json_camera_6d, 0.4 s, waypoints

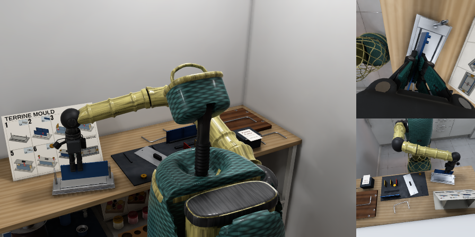R -438 209 1770, -2 90 43, -22 -42 88, 4. Base. Camera 1073, 1 -90 -43
{"arm": {"position": [-0.438, 0.209, 1.770], "rotation": [-0.976, 0.081, -0.205, -0.219, -0.424, 0.879], "gripper": 0.004}, "base": [0.000, 0.000, 0.000]}

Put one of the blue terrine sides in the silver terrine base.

{"arm": {"position": [-0.439, 0.225, 1.778], "rotation": [-0.974, 0.082, -0.209, -0.224, -0.423, 0.878], "gripper": 0.000}, "base": [0.000, 0.000, 0.000]}
